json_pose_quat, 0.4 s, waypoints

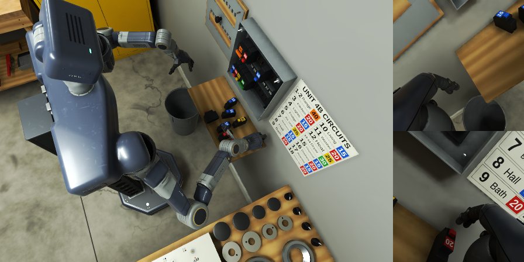R 593 -242 951, 31 -1 -95, 95 -2 31, 88, tips 15 -5 124, 24 95 126, 6 100 125, -10 40 66, -21 39 60. L 430 258 1028, -21 1 -98, -98 3 21, 96, tips 15 12 123, 23 -104 125, 6 -106 125, -10 -40 66, -22 -39 59. Base. Camera 141 -443 1989, 20 34 -92, 90 -44 3
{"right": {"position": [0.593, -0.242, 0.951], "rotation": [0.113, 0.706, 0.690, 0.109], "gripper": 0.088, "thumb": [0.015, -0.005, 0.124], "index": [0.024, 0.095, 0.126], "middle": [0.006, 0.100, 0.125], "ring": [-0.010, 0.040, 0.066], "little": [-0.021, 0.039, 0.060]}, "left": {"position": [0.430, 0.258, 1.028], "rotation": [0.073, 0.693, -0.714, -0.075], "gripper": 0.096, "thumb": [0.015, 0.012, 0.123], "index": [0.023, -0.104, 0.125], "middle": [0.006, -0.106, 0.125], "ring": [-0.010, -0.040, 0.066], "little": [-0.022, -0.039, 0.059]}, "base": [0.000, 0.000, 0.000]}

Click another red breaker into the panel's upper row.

{"right": {"position": [0.629, -0.242, 0.905], "rotation": [0.006, 0.716, 0.698, 0.004], "gripper": 0.056, "thumb": [0.015, 0.007, 0.124], "index": [0.024, 0.085, 0.126], "middle": [0.006, 0.088, 0.125]}, "left": {"position": [0.431, 0.258, 1.027], "rotation": [0.074, 0.692, -0.714, -0.075], "index": [0.023, -0.106, 0.125], "middle": [0.006, -0.107, 0.125], "little": [-0.021, -0.039, 0.059]}, "base": [0.000, 0.000, -0.001]}
